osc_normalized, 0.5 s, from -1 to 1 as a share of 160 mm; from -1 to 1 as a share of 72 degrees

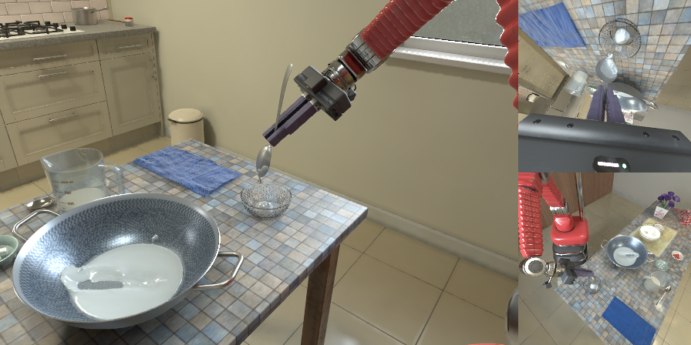R 585 197 980, -12 75 -64, -91 -35 -23, 8. Camera -137 341 1290, 87 -14 -47, -15 -99 2

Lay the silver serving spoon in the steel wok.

[-0.264, 0.433, 0.270, -0.318, -0.127, 0.035, 1.00]
